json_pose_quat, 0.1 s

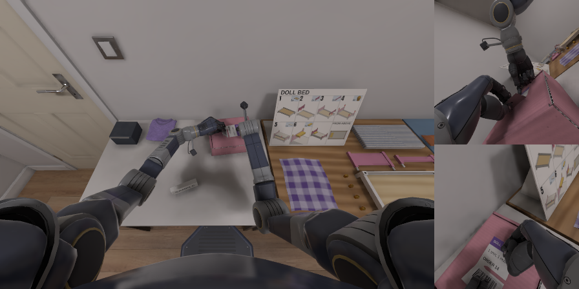R 617 -116 864, 45 48 -76, 38 -86 -32, 0, tips 21 44 80, 18 45 123, 6 44 74, -10 40 66, -22 39 60. L 610 -30 875, 40 -69 -60, -8 63 -77, 0, tips 15 -40 124, 23 -52 125, 6 -51 125, -10 -43 56, -22 -42 51. Base. Head 0 56. Camera 104 0 1487, 56 0 -83, 0 -100 0
{"right": {"position": [0.617, -0.116, 0.864], "rotation": [0.217, -0.926, -0.143, -0.274], "gripper": 0.000, "thumb": [0.021, 0.044, 0.080], "index": [0.018, 0.045, 0.123], "middle": [0.006, 0.044, 0.074], "ring": [-0.010, 0.040, 0.066], "little": [-0.022, 0.039, 0.060]}, "left": {"position": [0.610, -0.030, 0.875], "rotation": [0.168, -0.122, 0.886, -0.413], "gripper": 0.000, "thumb": [0.015, -0.040, 0.124], "index": [0.023, -0.052, 0.125], "middle": [0.006, -0.051, 0.125], "ring": [-0.010, -0.043, 0.056], "little": [-0.022, -0.042, 0.051]}, "base": [0.000, 0.000, 0.000], "head": [0.000, 0.978]}

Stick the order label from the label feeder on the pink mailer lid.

{"right": {"position": [0.615, -0.114, 0.859], "rotation": [0.217, -0.927, -0.144, -0.268], "thumb": [0.021, 0.044, 0.081], "index": [0.017, 0.049, 0.125], "middle": [0.006, 0.043, 0.075]}, "left": {"position": [0.611, -0.030, 0.875], "rotation": [0.168, -0.123, 0.886, -0.414], "thumb": [0.015, -0.052, 0.120], "index": [0.022, -0.048, 0.123], "middle": [0.006, -0.044, 0.122], "little": [-0.021, -0.042, 0.051]}}
